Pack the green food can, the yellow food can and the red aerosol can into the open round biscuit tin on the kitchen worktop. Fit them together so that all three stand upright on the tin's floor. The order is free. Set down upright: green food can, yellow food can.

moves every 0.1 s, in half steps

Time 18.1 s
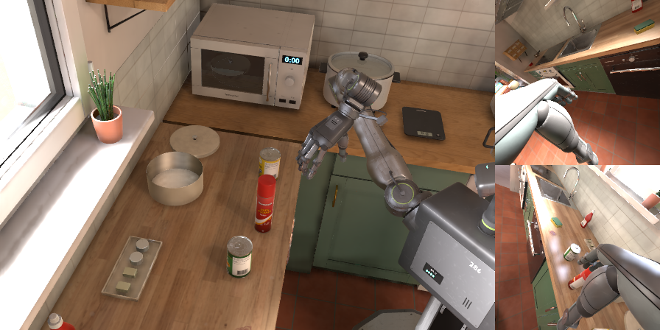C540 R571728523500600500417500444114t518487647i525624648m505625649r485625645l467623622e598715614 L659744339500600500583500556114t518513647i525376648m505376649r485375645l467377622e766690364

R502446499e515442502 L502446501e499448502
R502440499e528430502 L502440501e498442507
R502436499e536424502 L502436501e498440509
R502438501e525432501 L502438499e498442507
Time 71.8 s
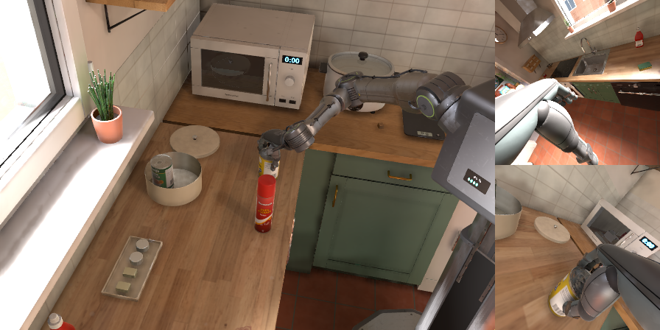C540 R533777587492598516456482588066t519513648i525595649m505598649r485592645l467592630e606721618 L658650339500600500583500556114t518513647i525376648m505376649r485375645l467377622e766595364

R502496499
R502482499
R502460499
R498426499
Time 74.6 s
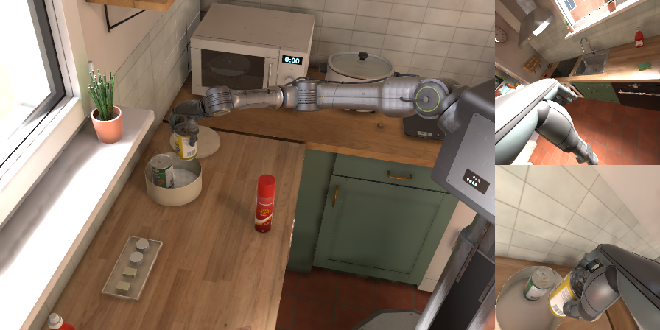C540 R459745575487598512427482566066t518512648i525595649m505598649r485591645l467592630e562712591 L658650339500600500583500556114t518513647i525376648m505376649r485375645l467377622e767596363

R497504490501516502500
R497510490500518500500
R498534492500516500500
R501562496
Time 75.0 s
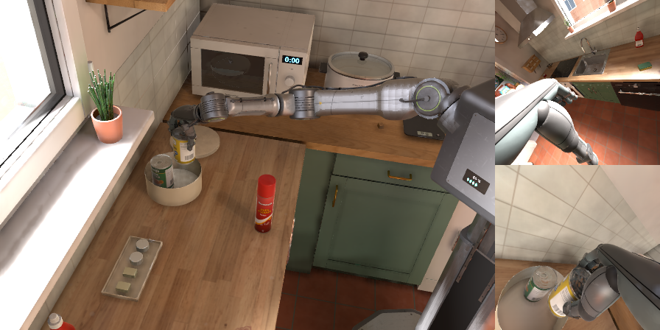C540 R458750574488598513434482573066t518512648i525595649m505598649r485591645l467592630e560716585 L658650339500600500583500556114t518513647i525376648m505376649r485375645l467377622e767596363

R503586497
R504592499
R504586501
R504576501
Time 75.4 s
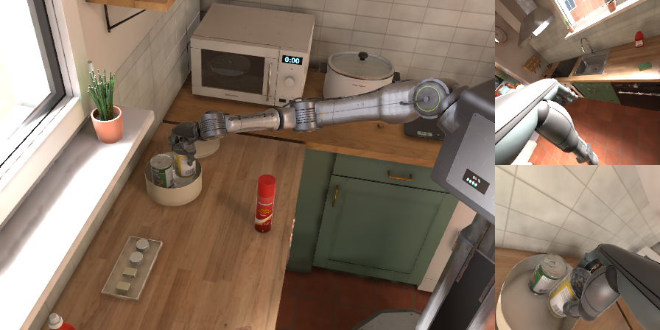C540 R458766574488598513434483573066t518512648i525595649m505598649r485591645l467592630e562725580 L658650339500600500583500556114t518513647i525376648m505376649r485375645l467377622e767596363

R504558499
R503542497
R504528499
R504520499
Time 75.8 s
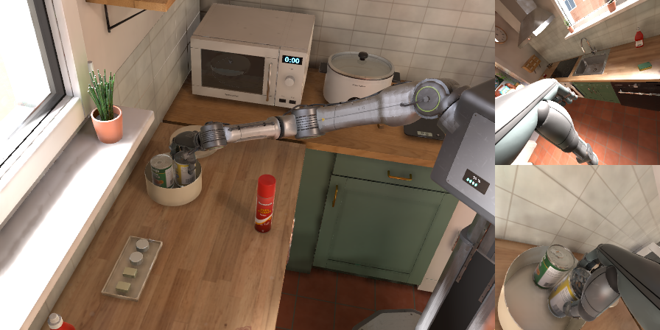C540 R458775574488598513434482573066t518512648i525595649m505598649r485591645l467592630e564729577 L658650339500600500583500556114t518513647i525376648m505376649r485375645l467377622e767596363

R504510501
hold
R504496499
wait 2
R504500499t500535494i499480497m501488498r500496500
Rt500512499i500493499m500496499r500498500
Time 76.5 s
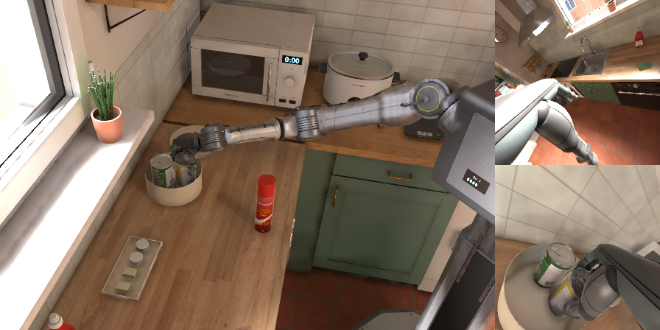C540 R458776574488598513434482573067t518512648i525595649m505598649r485592645l467592630e564730577 L658650339500600500583500556114t518513647i525376648m505376649r485375645l467377622e766596363

Rt500499500i500501500m499500500r500500499
R504500499m500501500r500501500l500501500
Rl500502500
Rt500501500i500501500m501501500r500501500
Rt500498500i500503500m500503500r500503500l500504500
R502496499t500494500i500506500m500507500r501509500l500508500
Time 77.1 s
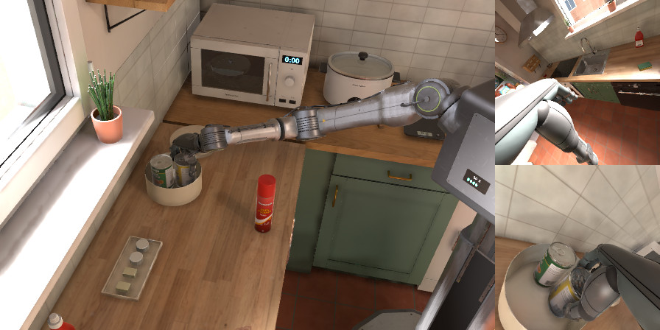C540 R458777573488598513434482573073t518509648i526598649m505601649r485594645l467595630e564730576 L658650339500600500583500556114t518513647i525376648m505376649r485375645l467377622e766596363

R502480501t500493500i499509500m500509500r500512500l500513499
R502458501t500494500i499509500m500509500r500512500l500513498
R504426499t500494500i500509500m500509500r500511500l500511497
R507404496500498500500
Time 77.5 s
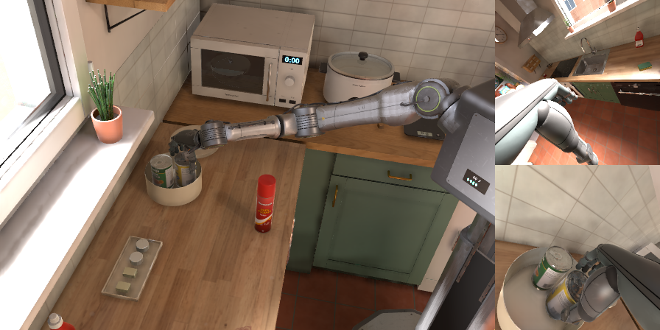C540 R458771573488598513434482573092t518501648i525610650m505613649r485610645l467611628e564728578 L658650339500600500583500556114t518513647i525376648m505376649r485375645l467377622e766596363

R523390485499490498500m500502500
R544390471499480496500m500499500
R568404454498470494500m500498500
R584420443498462492500m500498500
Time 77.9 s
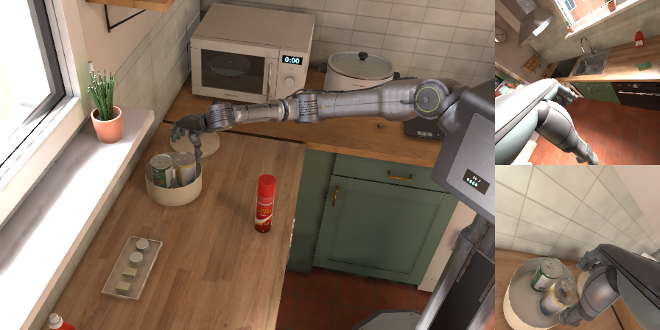C540 R464753569488599512427483566097t518498648i525612650m505614649r485613645l467614627e564719588 L658650339500600500583500556114t518513647i525376648m505376649r485375645l467377622e766596363

R592436434498458492500
R595446431497456490500
R597456431497454490500
R597462431497454490500
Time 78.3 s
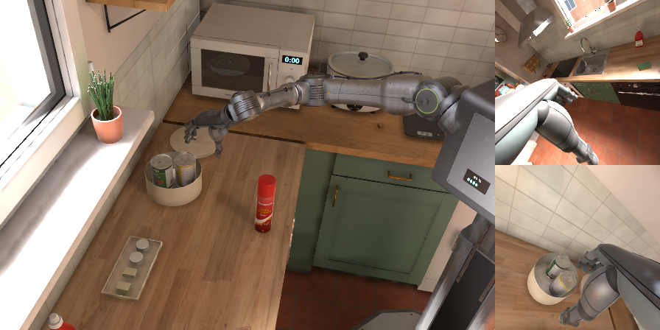C540 R479743557489599509412486546096t518498648i525612650m505613649r485613645l467614627e570710600 L659650339500600500583500556114t518513647i525376648m505376649r485375645l467377622e766596363

R597468431497454490500
R597472431497454490500
R597476431497454490500
R595482431497454490500
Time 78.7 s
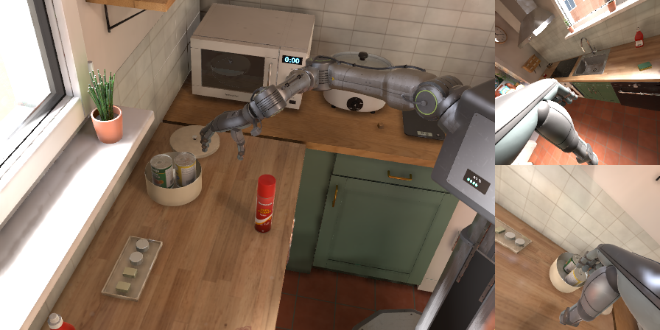C540 R496738545491599506403490520096t518498648i525612650m505613649r485613645l467614627e574699609 L658650339500600500583500556114t518513647i525376648m505376649r485375645l467377622e766596364

R595486431495454491500
R595492431495456491500
R595498431497456490500
R593502432497456490500
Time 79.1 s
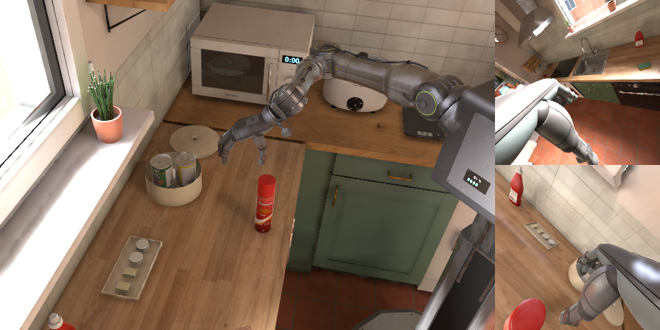C540 R512736533495600503400495494096t518498648i525612650m505613649r485613645l467614627e576691613 L659650339500600500583500556114t518513647i525376648m505376649r485375645l467377622e766596364

R584506439497460490500
R574508448496464493500
R557508459496472495500
R540506472496480495500
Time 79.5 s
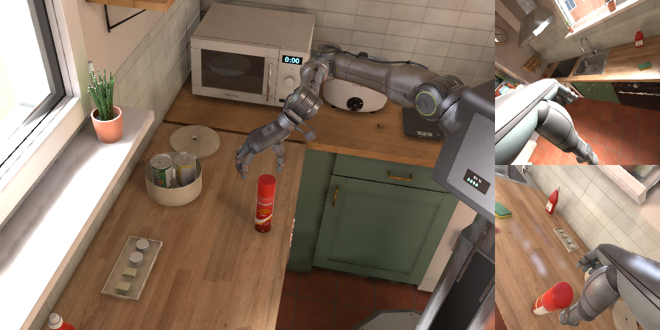C540 R525738524498600501404499472096t518498648i525612650m505613649r485613645l467614627e577693613 L658650339500600500583500556114t518513647i525376648m505376649r485375645l467377622e766595364

R523502485
R510500493499496498500
R506498498
hold
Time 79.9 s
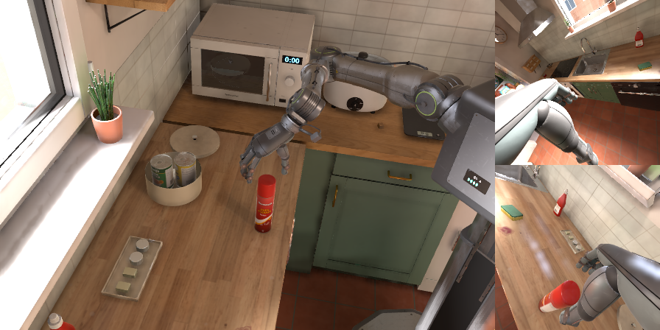C540 R528738521500600500405500468096t518498648i525612650m505613649r485613645l467614627e577694613 L658650339500600500583500556114t518513647i525376648m505376649r485375645l467377622e766596364

hold
R505514503t500502500i500498500m500497500r500498500l500494502
R507534504t500504500i500497500m500495500r500496500
R508560506i500497500m500495500
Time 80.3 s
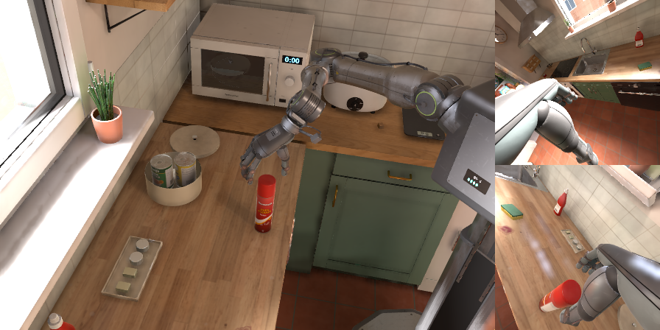C540 R528741522500600500405500468092t518501648i525611650m505610649r485611645l467609629e578697613 L659650339500600500583500556114t518513647i525376648m505376649r485375645l467377622e766596363

R505578505t500503500i500496500m500496500r500496500
R505586503t500503500r500497500
R504582501t500503500i500497500
R502566501500500500500t500508500i500497500m500497500
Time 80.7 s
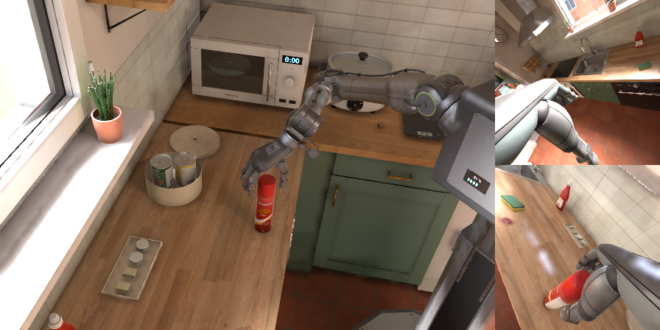C540 R528755522500600500405500468084t518504648i525607650m505606649r485607645l467608629e585716610 L658650339500600500583500556114t518513647i525376648m505376649r485375645l467377622e766596363

R504546499t500499500i500500499m500499500
R502524501t500501500i500499500m500499500
R502510501t500498500i500501500m500501500l501498501
hold
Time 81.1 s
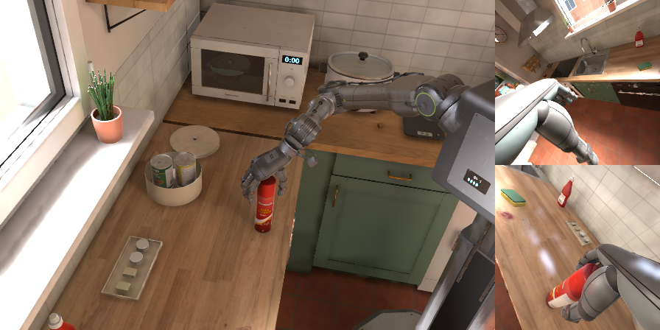C540 R528761522500600500405500468081t518507648i525605649m505605649r485607645l467608629e589723608 L659650339500600500583500556114t518513647i525376648m505376649r485375645l467377622e766596364

hold
Rl500502500
Ri500498500m500498500r500499500l500498500
Rt500503500i500495500m500495500r500496500l500495500
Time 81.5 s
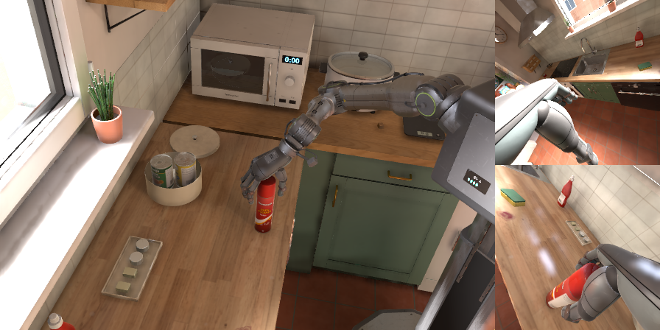C540 R528761522500600500405500468081t518506648i525605649m505605649r485607645l468606630e589724608 L658650339500600500583500556114t518513647i525376648m505376649r485375645l467377622e766596364

R502500499l500497500
Ri500495500m500495500r500496500l499501499
Rt500503500i500495500m500495500r500496500l499504498
Ri500495500m500495500r500495500l499504498
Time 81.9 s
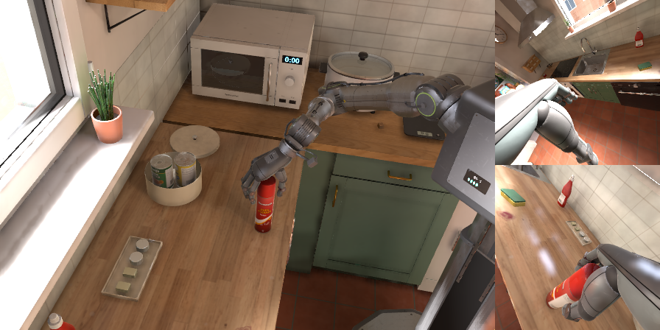C540 R528762522500600500405500468071t518509648i525599649m505598649r485601645l469598632e589724608 L659650339500600500583500556114t518513647i525376648m505376649r485375645l467377622e766596364

Rt500503500i500495500m500495500r500495500l499504498
Rt500503500i500495500m500495500r500495500l499504498
Rt500504500i500495500m500495500r500495500l499509498
Rt500504500i500495500m500495500r500495500
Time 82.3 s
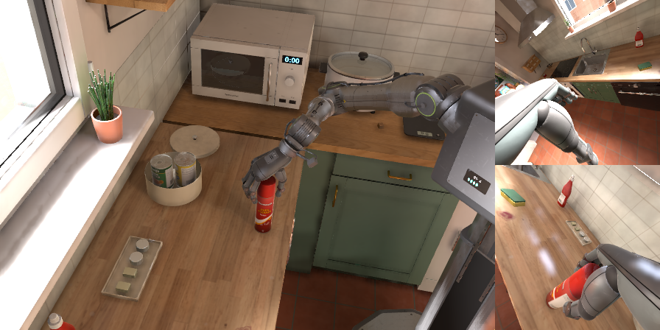C540 R528762522500600500405500468061t518513648i525592649m505592649r485595645l469600632e589724608 L659650339500600500583500556114t518513647i525376648m505376649r485375645l467377622e766596364

Rt500504500i500495500m500494500r500495500
Rt500504500i500495500m500494500r500495500
Rt500505500i500495500m500499500r500494500
Rt500500499i500495500r500494500
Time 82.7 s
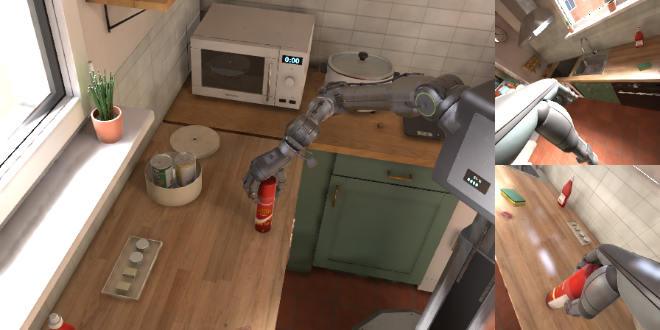C540 R528762522500600500405500468052t518517648i525587649m505587650r485588645l468605630e589724608 L658650339500600500583500556114t518513647i525376648m505376649r485375645l467377622e766596364

Rt500508499i500496499m500496499r500493500
Rt501525496i499488497m500491498l499501500
Rt503541490i499480495m500488497l499500500
Rt504544487i499478494m500487496
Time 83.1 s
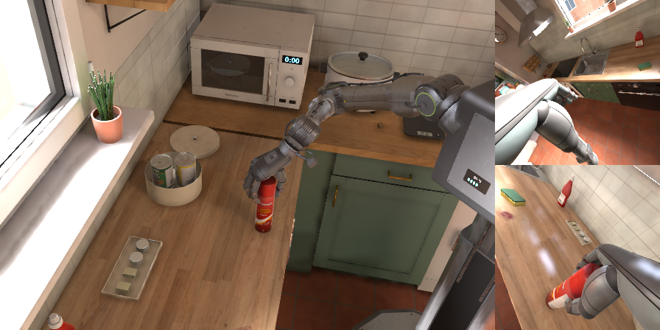C540 R528762522500600500405500468049t518520648i525585649m504587650r486581645l467606630e589724608 L659650339500600500583500556114t518513647i525376648m505376649r485375645l467377622e766596364

Rt504544486i499475493m501484495r500499500l500499500
Ri499474493m501483495r500497500l500499500
Rl500499500
Rl500499500
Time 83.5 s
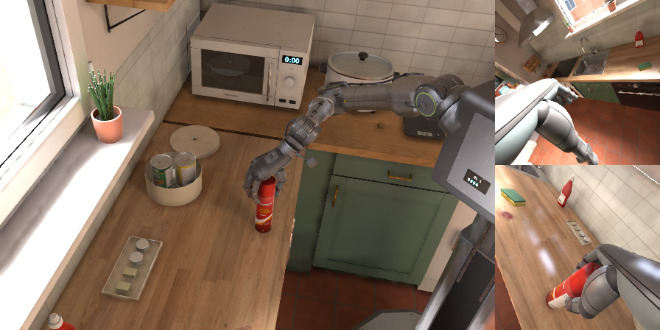C540 R528761522500600500405500468048t519521648i525586650m504588650r486578645l467604630e589724608 L659650339500600500583500556114t518513647i525376648m505376649r485375645l467377622e766596364

R502494501
R502480501
R502456501t502542487i499473492m501482494l500499500
R497422503
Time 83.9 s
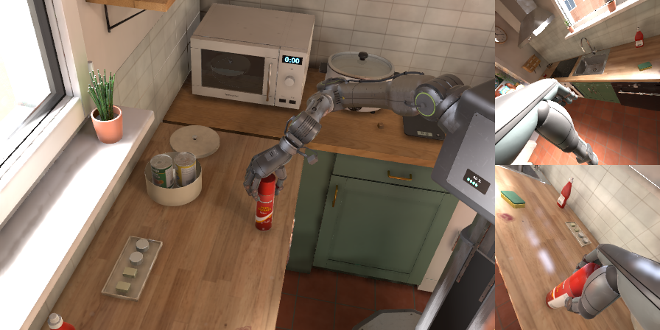C540 R528758522500600500405500468048t519521648i525586650m504588650r486578645l467603630e588721609 L658650339500600500583500556114t518513647i525376648m505376649r485375645l467377622e766596364

R490394507
R471384515
R454386521
R431402534
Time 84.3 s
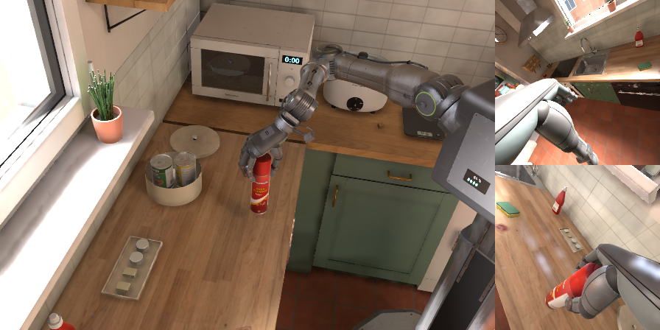C540 R522739525500600500405500467048t518521648i525586650m504588650r486578645l467602630e578693614 L658650339500600500583500556114t518513647i525376648m505376649r485375645l467377622e766596363

R410418542
R394440551
R384458554
R379476557499500502500
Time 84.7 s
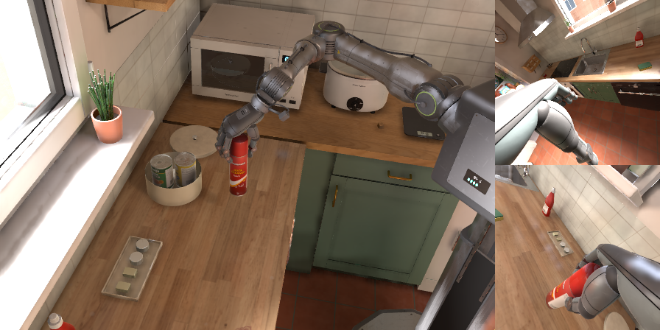C540 R503729533501600500406501467048t518521648i525586650m504588650r486578645l467602630e576674615 L659650339500600500583500556114t518513647i525376648m505376649r485375645l467377622e766596363

R378486560
R378494560
R377496558
R379498557
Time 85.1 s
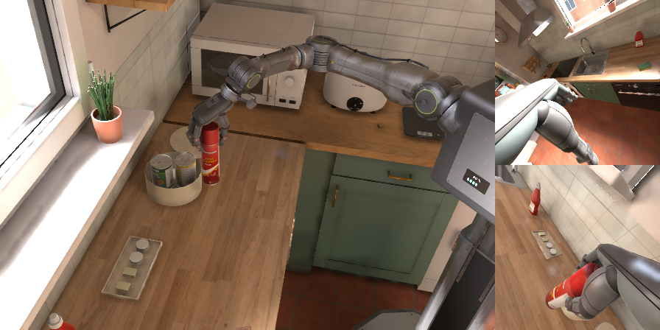C540 R481728544501600499406500467048t518521648i525586650m504588650r486578645l467602630e571683610 L658650339500600500583500556114t518513647i525376648m505376649r485375645l467377622e766596363

R380498555
R390498550
R402500544
R426500533
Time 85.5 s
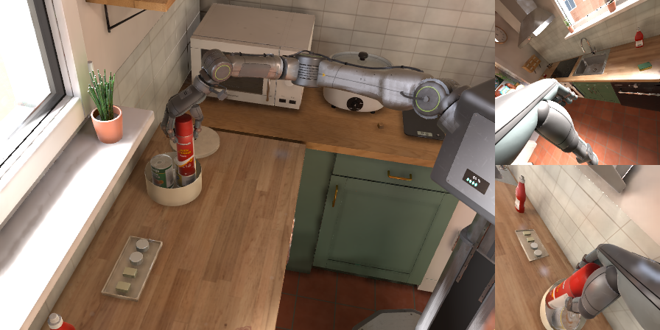C540 R461728553501600499406500467048t518521648i525586650m504588650r485578645l467602630e562693599 L658650339500600500583500556114t518513647i525376648m505376649r485375645l467377622e767596363

R448500523
R472498512
hold
hold
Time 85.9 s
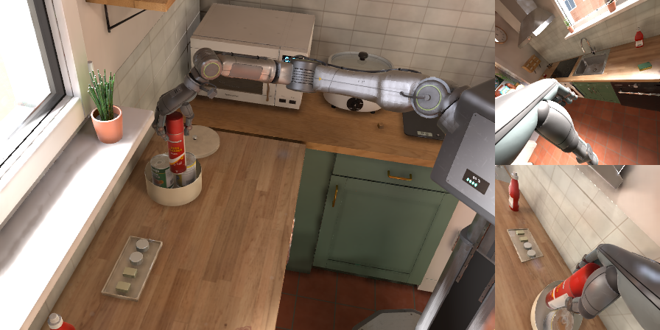C540 R456729555500600499406500467048t518521648i525586650m504588650r485578645l467602630e558695593 L658650339500600500583500556114t518513647i525376648m505376649r485375645l467377622e767596363

hold
hold
R504510501
R504528499
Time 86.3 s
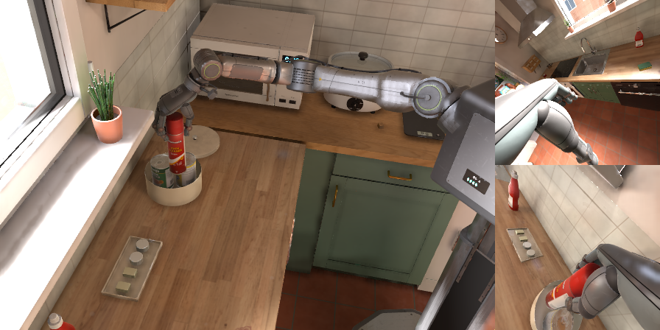C540 R456730555500600500405500467048t518521648i525586650m504588650r485578645l467602630e558695593 L658650339500600500583500556114t518513647i525376648m505376649r485375645l467377622e767596363

R504554499
R502574499
R502586499
R502590499
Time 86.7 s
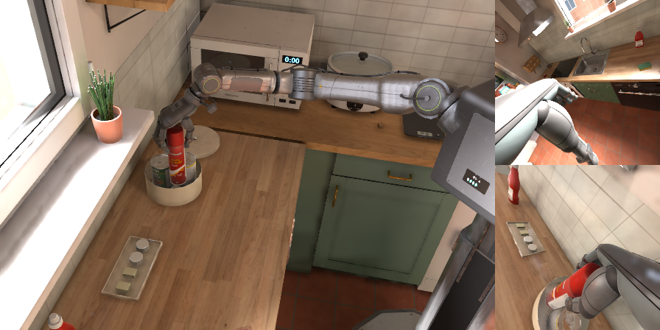C540 R455744555500600500406500467048t518521648i525586650m504588650r486578645l467602630e559702592 L658650339500600500583500556114t518513647i525376648m505376649r485375645l467377622e767596363

R504582499
R504570499
R504550499502500501500
R506538498
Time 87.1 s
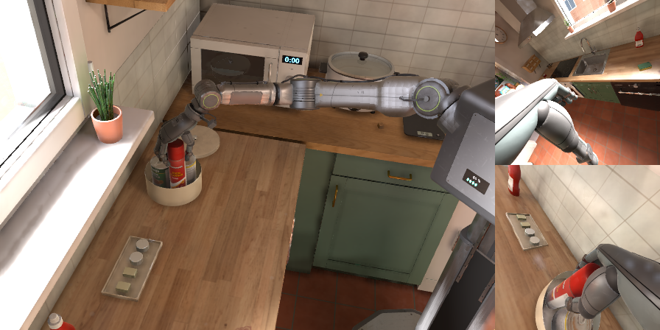C540 R455756555500600500406500467048t518521648i525586650m504588650r485578645l467602630e560709590 L658650339500600500583500556114t518513647i525376648m505376649r485375645l467377622e767596363

R504526499
R504520499
R502510499
hold
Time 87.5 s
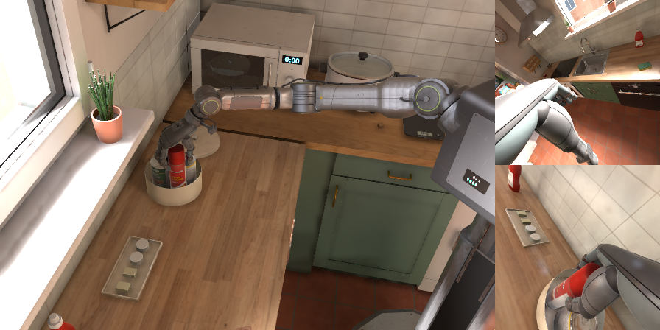C540 R455760555500600501406500467048t518521648i525586650m504588650r486578645l467602630e561712589 L658650339500600500583500556114t518513647i525376648m505376649r485375645l467377622e767596363

hold
hold
R504498501t500522496i499486497m501490497l500499500
R504500501t501500500i500499500m500499500l499500500
Rt500499500i500501500m500501500r500501500l500501500
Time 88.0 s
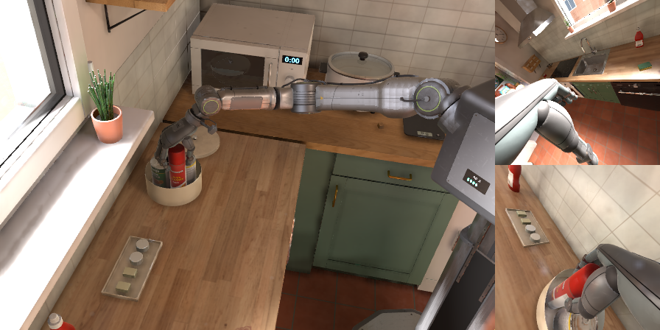C540 R455761555500600501406500467051t519519648i525587650m504588650r486578645l467602630e561712589 L658650339500600500583500556114t518513647i525376648m505376649r485375645l467377622e767596363

Rl500502500
Rt500501500i500501500m500501500r500502500
Rt500501500i500501500m500501500r500502500
Rt500497500i500505500m500505500r500505500l501502500
R504494499t500495499i500508499m500507499r500511500l501505499
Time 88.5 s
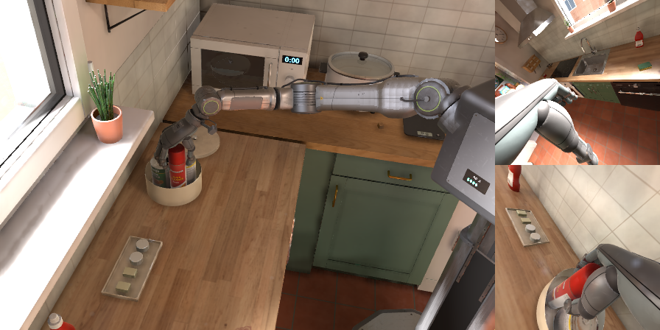C540 R455761556500600501406500467057t518517648i525591650m504593650r485583645l467606630e561712588 L658650339500600500583500556114t518513647i525376648m505376649r485375645l467377622e766596363

R504478499t499493499i500509499m500508499r500514500l500510496
R504456499t500493500i500509500m500509499r500515500l500510496
R502422499t500492500i500509500m500509499r500515499l499512495
R503394503i500507500m500506500l499508496
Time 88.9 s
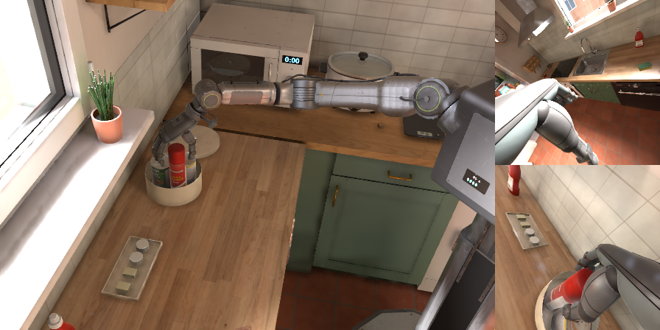C540 R455753555500600501406500467078t518507648i525603649m504604649r485603645l467617625e560709590 L658650339500600500583500556114t518513647i525376648m505376649r485375645l467377622e766596363

R507382517t500497500
R510384537r500502500l500501499
R518412572
R523442604l499502499
